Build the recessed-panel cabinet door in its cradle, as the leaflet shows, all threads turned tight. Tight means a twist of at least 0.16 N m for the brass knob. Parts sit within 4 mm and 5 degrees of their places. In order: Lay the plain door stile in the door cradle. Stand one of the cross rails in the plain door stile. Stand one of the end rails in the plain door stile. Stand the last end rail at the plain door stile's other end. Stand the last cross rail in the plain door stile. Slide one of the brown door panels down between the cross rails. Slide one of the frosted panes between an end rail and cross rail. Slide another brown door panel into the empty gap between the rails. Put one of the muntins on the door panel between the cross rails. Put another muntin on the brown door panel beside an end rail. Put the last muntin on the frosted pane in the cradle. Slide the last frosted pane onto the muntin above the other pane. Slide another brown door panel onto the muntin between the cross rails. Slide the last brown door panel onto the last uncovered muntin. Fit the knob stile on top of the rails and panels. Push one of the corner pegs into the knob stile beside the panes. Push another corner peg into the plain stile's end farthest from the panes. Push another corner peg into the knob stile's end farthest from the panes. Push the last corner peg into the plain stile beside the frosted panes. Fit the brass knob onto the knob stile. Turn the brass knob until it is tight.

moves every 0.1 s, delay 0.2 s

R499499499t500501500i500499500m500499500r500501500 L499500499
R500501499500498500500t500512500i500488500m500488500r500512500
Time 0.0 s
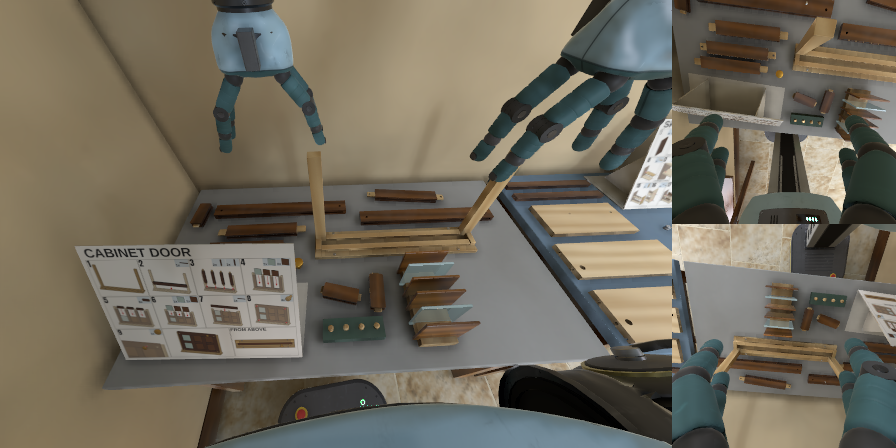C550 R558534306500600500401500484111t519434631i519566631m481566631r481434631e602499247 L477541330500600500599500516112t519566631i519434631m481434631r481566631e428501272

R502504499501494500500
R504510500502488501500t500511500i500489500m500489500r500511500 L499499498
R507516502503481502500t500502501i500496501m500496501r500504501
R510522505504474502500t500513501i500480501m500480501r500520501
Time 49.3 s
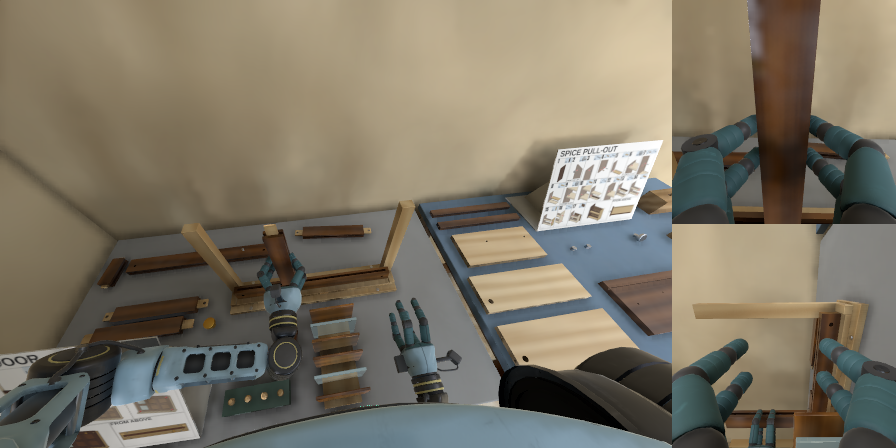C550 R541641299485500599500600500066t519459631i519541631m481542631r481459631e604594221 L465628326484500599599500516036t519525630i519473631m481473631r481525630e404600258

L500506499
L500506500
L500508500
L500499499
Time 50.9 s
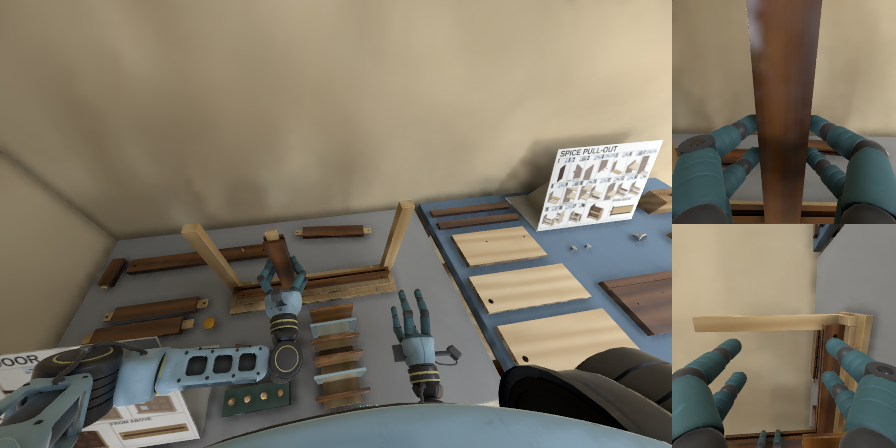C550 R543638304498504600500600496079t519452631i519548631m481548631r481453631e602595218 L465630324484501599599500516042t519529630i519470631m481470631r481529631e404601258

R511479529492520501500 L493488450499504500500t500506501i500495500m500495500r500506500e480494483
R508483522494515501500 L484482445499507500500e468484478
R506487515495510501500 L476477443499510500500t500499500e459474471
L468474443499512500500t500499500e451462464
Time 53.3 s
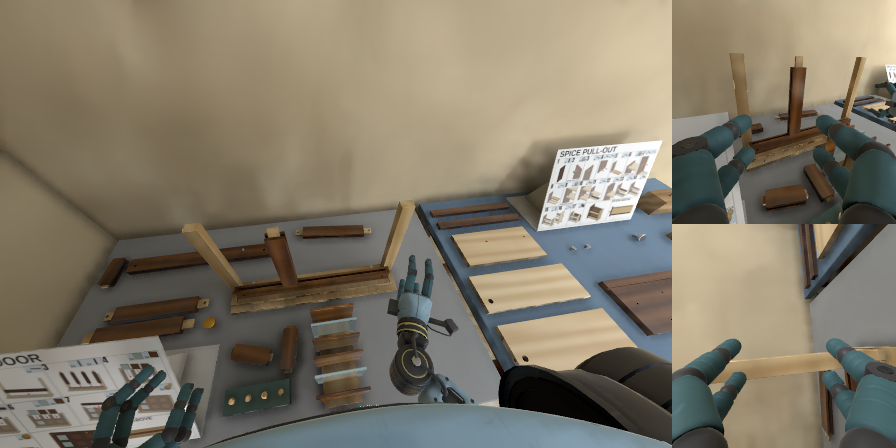C550 R550628318529517594495599484080t519452631i519548631m481548631r481452631e587604214 L433611259529509595596498471060t519538631i519462631m481462631r481538631e376542209

hold
hold
hold
B501502503
B505507515
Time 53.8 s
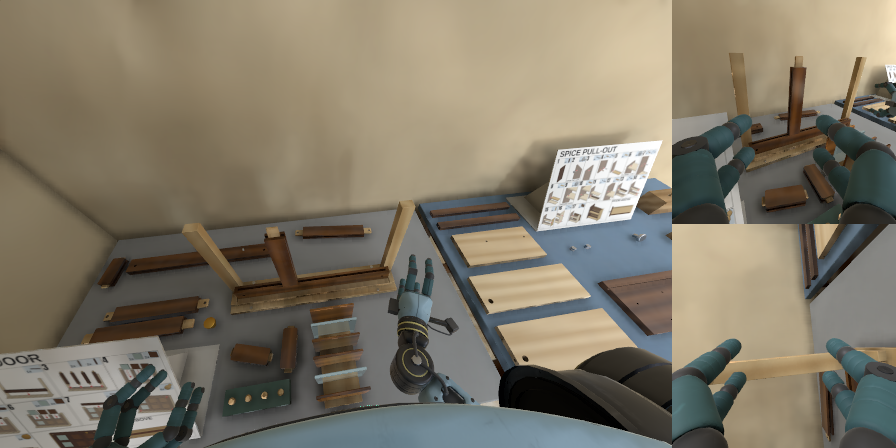C550 R550628319529517594495599484080t519452631i519548631m481548631r481452631e587604214 L433611259529509595596498471060t519538631i519462631m481462631r481538631e376543210

B511515532
B517523549
B521529560
L496501502 B522531565
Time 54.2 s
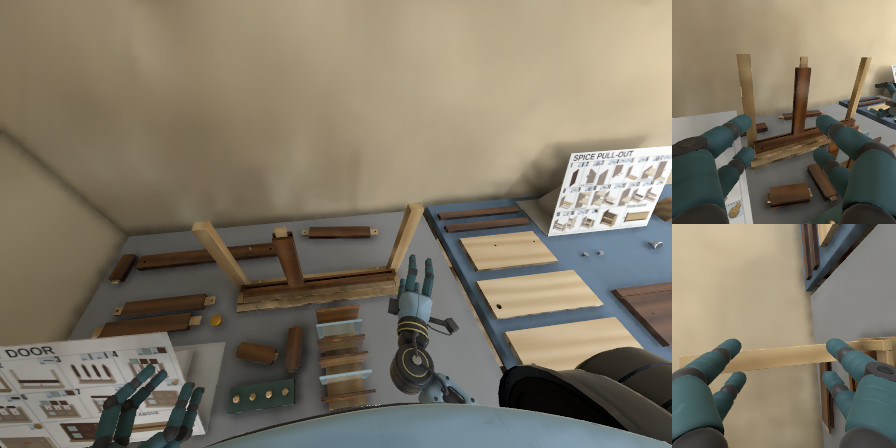C550 R549628319529517594495599484080t519452631i519548631m481548631r481452631e585604215 L432611260529509595596498471060t519538631i519462631m481462631r481538631e374543210

B521531564
B519528558
B516522547
B511514531
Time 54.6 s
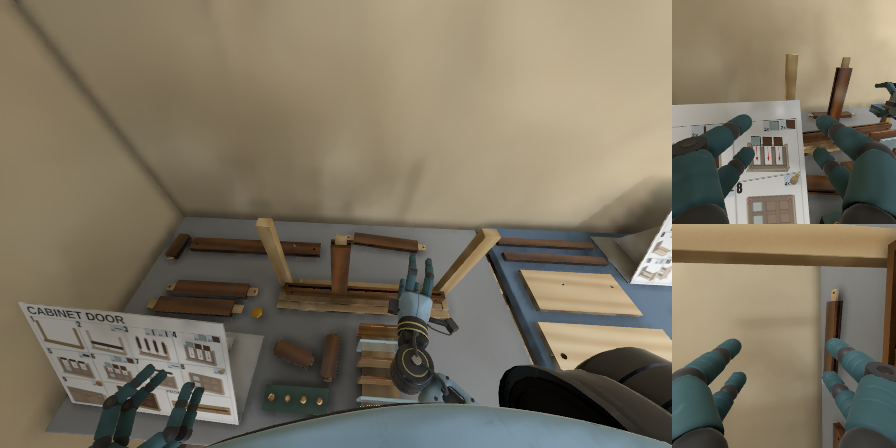C550 R550628318529517594495599484080t519452631i519548631m481548631r481452631e587604213 L433611259529509595596498471060t519538631i519462631m481462631r481538631e376542209

B504506513
hold
hold
hold
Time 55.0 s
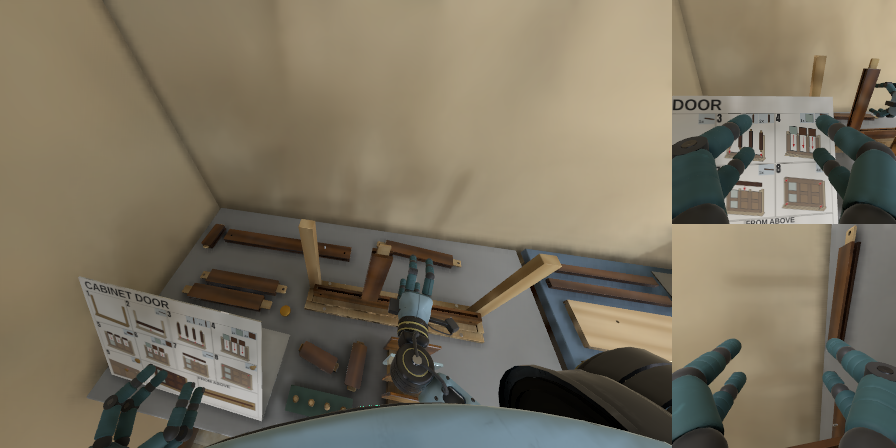C550 R551628318529517594496599484080t519452631i519548631m481548631r481452631e588604213 L434611259529509595596497471060t519538631i519462631m481462631r481538631e377542209

hold
hold
hold
hold
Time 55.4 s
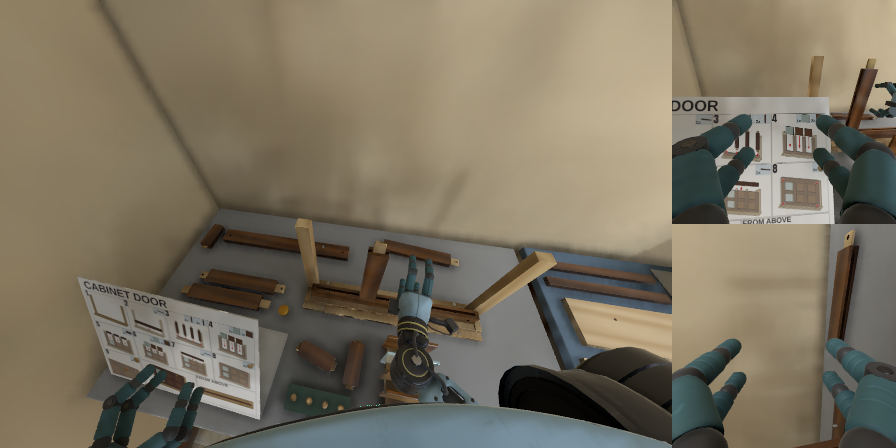C550 R549628319529517594495599484080t519452631i519548631m481548631r481452631e586604214 L433611259529509595596498471060t519538631i519462631m481462631r481538631e375542210

hold
R502504505498501501500
R503508511495501501500
R507515522490502502500
